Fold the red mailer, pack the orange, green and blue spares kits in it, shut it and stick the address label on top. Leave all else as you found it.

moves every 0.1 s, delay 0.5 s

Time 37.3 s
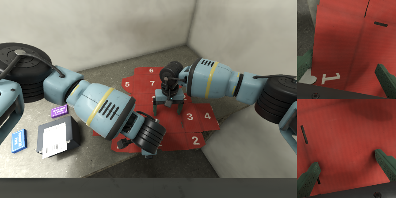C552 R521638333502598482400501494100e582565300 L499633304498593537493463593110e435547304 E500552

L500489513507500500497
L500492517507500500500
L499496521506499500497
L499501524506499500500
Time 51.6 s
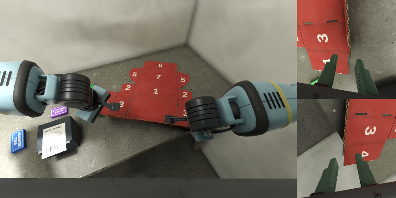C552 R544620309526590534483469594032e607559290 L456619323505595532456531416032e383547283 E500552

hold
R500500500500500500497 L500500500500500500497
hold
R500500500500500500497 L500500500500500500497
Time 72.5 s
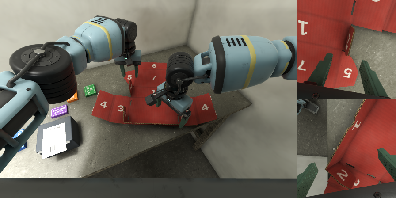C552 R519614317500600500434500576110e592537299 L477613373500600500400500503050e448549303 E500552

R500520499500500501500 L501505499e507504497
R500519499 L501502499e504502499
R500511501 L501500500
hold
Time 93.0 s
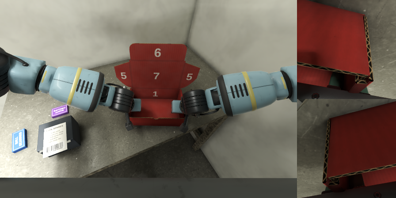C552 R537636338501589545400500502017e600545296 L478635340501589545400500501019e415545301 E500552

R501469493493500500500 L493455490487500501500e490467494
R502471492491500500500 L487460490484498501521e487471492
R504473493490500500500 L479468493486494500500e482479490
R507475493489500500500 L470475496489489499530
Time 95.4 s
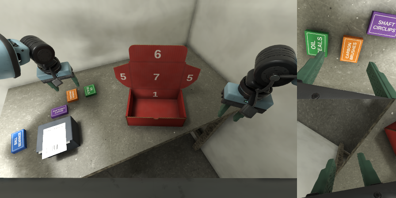C552 R570604309499600500407499536040e632528265 L404619356491598519409500459077e380538280 E500552

L494534510e511517511
L498521505
L500515502
L499514501500500500500
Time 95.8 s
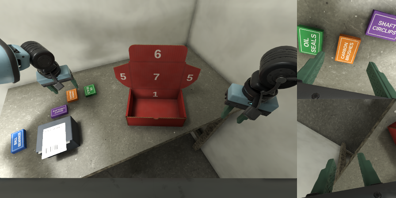C552 R571604308500600500407500536040e632528265 L403620356491597520410500457077e380539281 E500552

L500509501
hold
hold
L500500499500500500497
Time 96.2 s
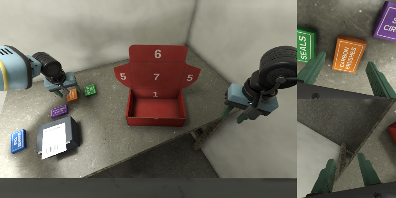C552 R570604308500600500407500536040e632528265 L401633360490597521410500457074e384545284 E500552

hold
L500500500500500500497
hold
L500500500500500500497
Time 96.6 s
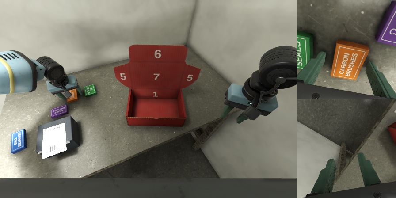C552 R570604308500600500407500536040e632528265 L401636360490597521410500457074e385547285 E500552

hold
L500500500500500500497
hold
L500500500500500500497
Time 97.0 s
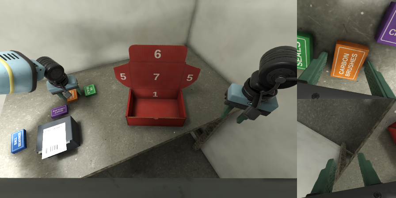C552 R570604308500600500407500536040e632528265 L401636360490597521410500457068e384547284 E500552

hold
L500500500500500500497
hold
L500500500500500500497
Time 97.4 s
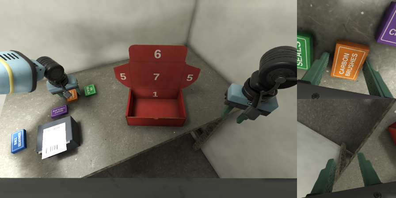C552 R570604308500600500407500536040e632528265 L401636360490597521410500457062e384547284 E500552

hold
L500501500500500500497
hold
L500500500500500500497
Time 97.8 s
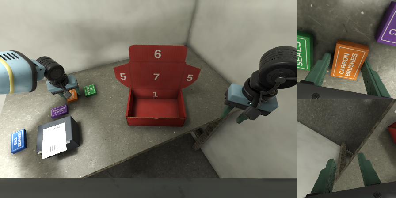C552 R570604308500600500407500536040e632528265 L401636360490597521410500457056e384547284 E500552

hold
hold
hold
L503479499500500500497
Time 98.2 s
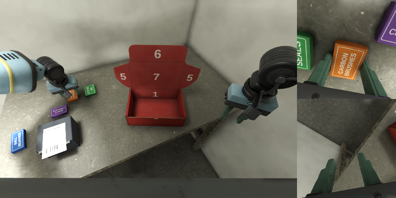C552 R570604308500600500407500536040e632528265 L401636360490597521410500457050e384547285 E500552

L506458499500501500500e493476494
L511450497500506500500
L517455494499512500500
L525462491499514500500
L531470487500514500500
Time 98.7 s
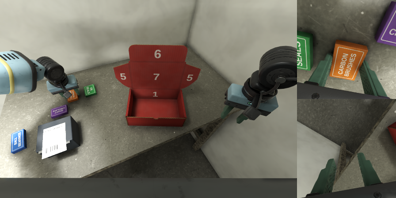C552 R570604308500600500407500536040e632528265 L402633360490597521410500457049e384545284 E500552

L537479483500509500500e502486500
L541488480e507487504
L544495478e510490507
R500500500 L546497478e512493509
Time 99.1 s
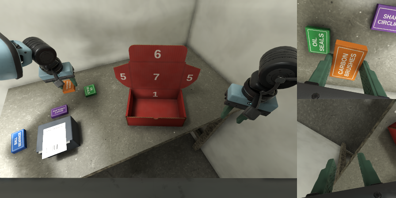C552 R570604309500600500407500536040e632528265 L411611356494597522403500474048e380535280 E500552

L546500476e515493511
L546498477
L546499477
L547500480500500499500
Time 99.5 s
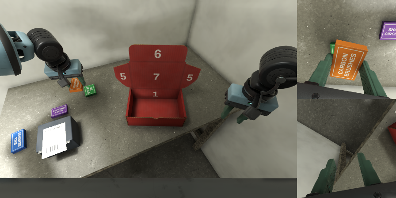C552 R570604309500600500407500536040e632528265 L427606349495597523402500479048e383529281 E500552

L547501486500502499500e529496517
L548502493500504499500e536497519
L550504500500505500500e539500519
L551505504500506500500
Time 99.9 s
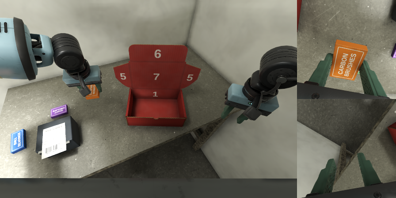C552 R570603308500600500407500536040e632528265 L448605338494597522402499479048e390527287 E500552

L551505506500506500500
L551506507500506500500
L551505507500507499500e543507510
L551505507500507499500e544506507
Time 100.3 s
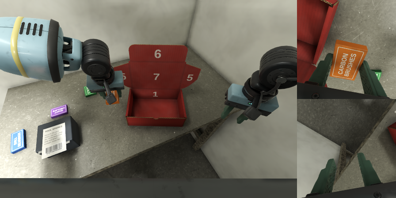C552 R570604308500600500407500536040e632528265 L469607335496597523401499484048e405526295 E500552

L550505507500506500500
L547505506500506500500
L529502504
hold
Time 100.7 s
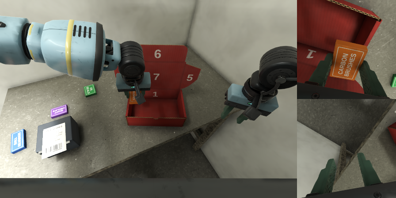C552 R570604308500600500407500536040e632528265 L492609338498597523400500493048e425530301 E500552

hold
L499500500
L500503501
L499519502500501500500
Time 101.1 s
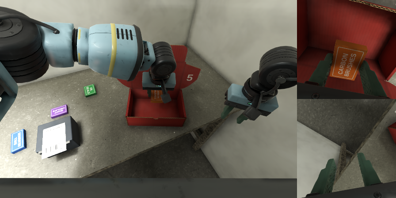C552 R570604308500600500407500536040e632528265 L510611341500597522400499501048e442535303 E500552

L498536503e504519501
L497543503e506523501
L498541502e506524500
L500533500
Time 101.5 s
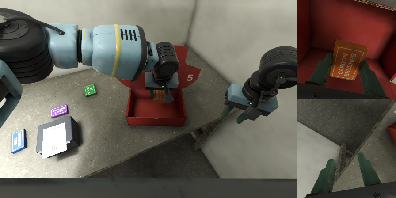C552 R570604308500600500407500536040e632528265 L510611341500597523400500501048e442535303 E500552

L500522500501500500509
L500512500
L500504500
hold
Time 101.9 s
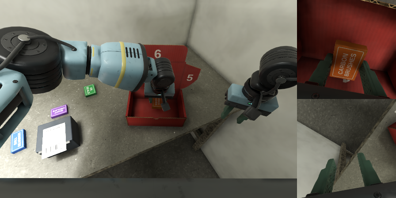C552 R570604308500600500407500536040e632528265 L509629342500598522400500502048e444545303 E500552

hold
hold
L500477500
L499455499e490470501
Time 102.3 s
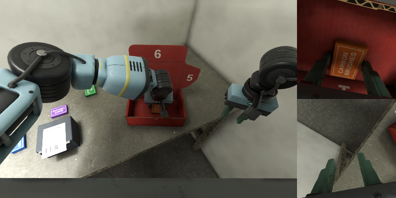C552 R570604308500600500407500536040e632528265 L509635342500597523400499502057e446549303 E500552

L495449498e486466500
L490457496499501500508e483471499
L479467495498506500500
L467477494497511501512
L457487493497514501500
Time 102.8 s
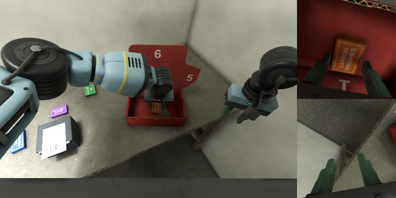C552 R570604308500600500407500536040e632528265 L509625342500597523400500502057e443543303 E500552

L451493493497515501508
L448497493496516502500e450494488
L447497493496516502509e453493485
L448496493496515501500
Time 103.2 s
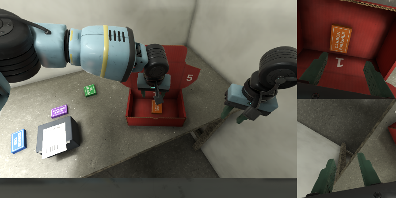C552 R570604308500600500407500536040e632528265 L500610340502598521401499511074e431532302 E500552

L448496495497515501505
L450497501497514502500
L452498509497511502500
L456500520498506501500e480504488
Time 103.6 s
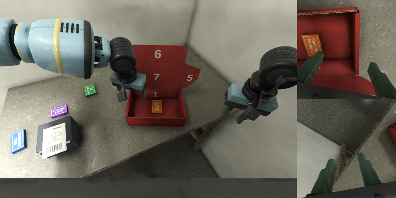C552 R570604308500600500407500536040e632528265 L478607336505599516406499534091e409530297 E500552

L458502528e488502492
L460502532
L461503534
L463507532501504500500
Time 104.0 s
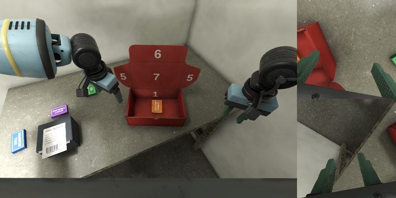C552 R570604308500600500407500536040e632528265 L456606337506599510415500553096e392531289 E500552

L466510530502510499500
L469515527502519497500
L472520524503527496500
L473523522504531496500
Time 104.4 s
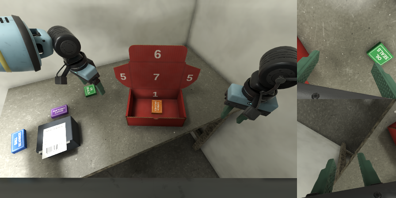C552 R570604308500600500407500536040e632528265 L437607350507599510416500554096e388534287 E500552

L476522519504529496500
L486513511503518497500e506511504
L496504504
hold
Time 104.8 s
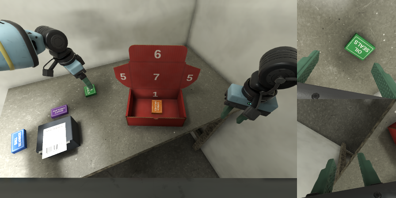C552 R570604308500600500407500536040e632528265 L423613362514599510434502575096e388542287 E500552

L500499500
hold
hold
L510519502500501501500
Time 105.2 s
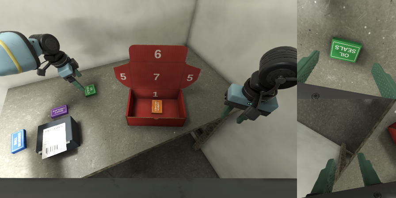C552 R570604308500600500407500536040e632528265 L417619367521597510457501590096e391548289 E500552

L518536504
L515534504
L506521503
L501515500
L501514500
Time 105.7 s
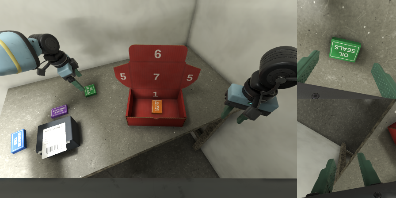C552 R570604308500600500407500536040e632528265 L417620368521597510457500590096e392549290 E500552

L501509500
hold
hold
L499500500500500500497
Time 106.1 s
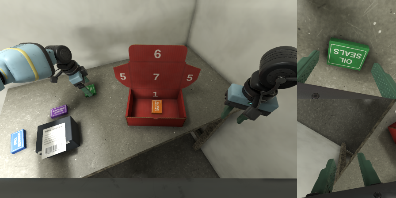C552 R570604308500600500407500536040e632528265 L422633369520598510458500591096e397556292 E500552

hold
L500500500500501500497
hold
L500500500500500500497
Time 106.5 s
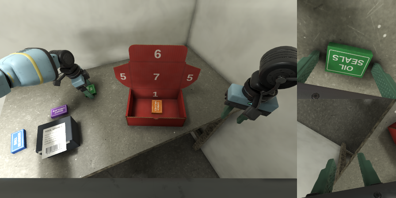C552 R570604308500600500407500536040e632528265 L422636369520597510458500591096e398558292 E500552

hold
L500500500500500500497
hold
L500500500500500500497
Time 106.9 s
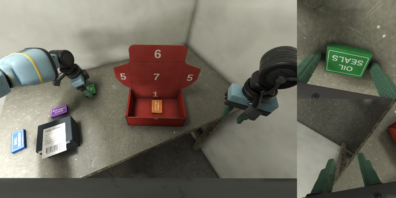C552 R570604308500600500407500536040e632528265 L422636369520597510458500591090e398558292 E500552

hold
L500500500500500500497
hold
L500500500500500500497
